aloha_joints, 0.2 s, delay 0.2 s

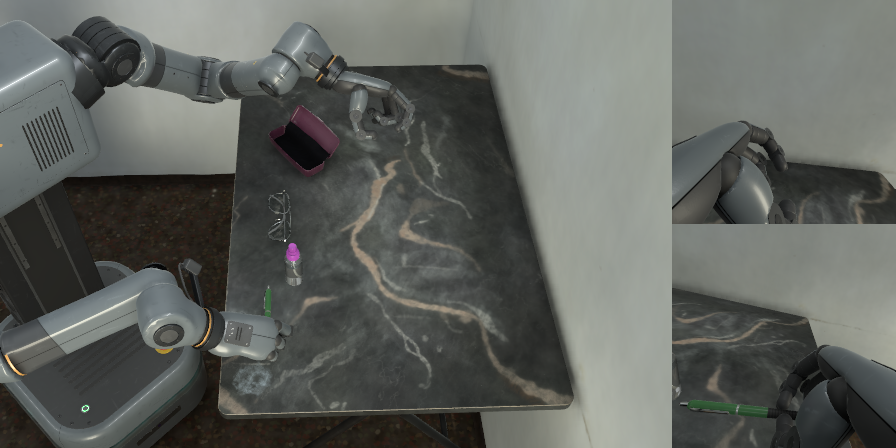R joints 49 27 -51 98 48 -55 44, 590 109 808, -13 40 -91, 86 50 9, 0, tips 17 33 108, 24 52 110, 6 44 68, -13 42 60. L joints -9 45 27 131 31 -72 83, 518 481 965, 67 -31 -67, -48 -87 -8, 17, tips 17 -23 108, 26 -70 109, 6 -44 75, -13 -40 67. Torso joints 513. Camera 1098 -284 1861, -43 47 -77, 73 68 1
[-0.160, 0.780, 0.479, 2.283, 0.537, -1.264, 1.454, 0.18, 0.017, -0.023, 0.108, 0.026, -0.070, 0.109, 0.006, -0.044, 0.075, -0.013, -0.040, 0.067, 0.856, 0.479, -0.897, 1.705, 0.839, -0.959, 0.773, 0.00, 0.017, 0.033, 0.108, 0.024, 0.052, 0.110, 0.006, 0.044, 0.068, -0.013, 0.042, 0.060, 0.513]

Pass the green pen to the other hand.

[-0.068, 0.900, 0.445, 2.125, 0.811, -1.273, 1.259, 0.17, 0.017, -0.022, 0.108, 0.026, -0.069, 0.109, 0.006, -0.044, 0.075, -0.013, -0.040, 0.066, 0.910, 0.288, -0.943, 1.640, 0.372, -0.907, 1.006, 0.01, 0.018, 0.037, 0.106, 0.024, 0.049, 0.107, 0.006, 0.044, 0.068, -0.013, 0.041, 0.060, 0.513]
